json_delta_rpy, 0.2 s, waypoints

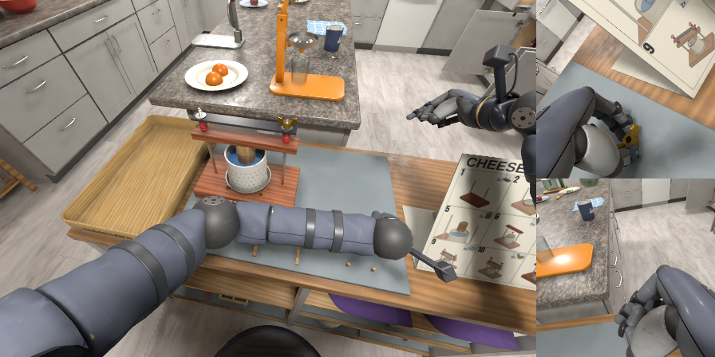R 598 -321 269, 36 59 -72, 85 -52 0, 0, tips 21 44 80, 17 47 124, 6 43 75, -10 40 66, -22 39 60. L 384 -278 27, 0 -1 -100, -79 61 -1, 10, tips 15 -34 124, 24 -59 126, 6 -59 125, -10 -40 61, -21 -39 55. Base. Head 2 51. Camera 127 3 599, 63 2 -77, 4 -100 0

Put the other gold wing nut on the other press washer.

{"right": {"position": {"x": -0.1, "y": 0.1, "z": 0.1}, "thumb": {"thumb_x": 0.0, "thumb_y": 0.1, "thumb_z": -0.3}, "index": {"index_x": -0.4, "index_y": 1.4, "index_z": 0.5}, "middle": {"middle_x": 0.0, "middle_y": 0.0, "middle_z": -0.1}, "ring": {"ring_x": 0.0, "ring_y": 0.0, "ring_z": -0.1}, "little": {"little_x": 0.0, "little_y": 0.0, "little_z": -0.1}}, "left": {"position": {"x": 0.0, "y": 0.0, "z": 0.1}, "grip": 0.00, "thumb": {"thumb_x": 1.9, "thumb_y": -10.8, "thumb_z": -3.4}, "index": {"index_x": -0.6, "index_y": 7.2, "index_z": -2.5}, "middle": {"middle_x": -0.1, "middle_y": 4.6, "middle_z": -1.7}, "ring": {"ring_x": 0.0, "ring_y": -0.1, "ring_z": -2.3}, "little": {"little_x": 0.1, "little_y": 0.0, "little_z": -1.5}}, "base": {"forward": 0.1, "left": 0.0, "turn_left": 0.0}, "head": {"pan": 0.1, "tilt": 0.0}}
